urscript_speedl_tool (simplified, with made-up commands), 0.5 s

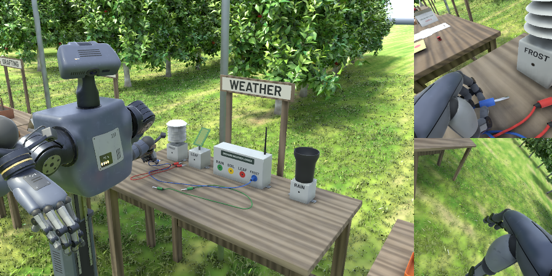R -294 408 610, 0 100 0, 89 0 -46, 96, tips 15 -12 123, 21 106 124, 4 106 125, -13 107 122, -28 104 102. L -286 778 1856, 32 91 26, 58 3 -81, 2, tips 18 -33 107, 19 -56 108, 7 -44 64, -10 -41 57, -22 -41 52. Base. Camera 807, 0 32 95, 100 0 0

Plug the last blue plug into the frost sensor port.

right: speedl(in_tool([0.000, 0.000, 0.000, 0.00, 0.00, 0.00]), a=5)
right: rq_move(0)
right: set_thumb([0.000, 0.000, 0.000])
right: set_index([0.000, 0.000, 0.000])
right: set_middle([0.000, 0.000, 0.000])
right: set_ring([0.000, 0.000, 0.000])
right: set_little([0.000, 0.000, 0.000])
left: speedl(in_tool([0.092, -0.027, 0.011, 0.44, -0.05, -0.37]), a=5)
left: rq_move(255)
left: set_thumb([0.000, 0.000, 0.000])
left: set_index([0.000, 0.000, 0.000])
left: set_middle([0.000, 0.000, 0.000])
left: set_ring([0.001, -0.003, -0.001])
left: set_little([-0.001, -0.003, -0.001])
set_base([0.000, 0.000, 0.000])
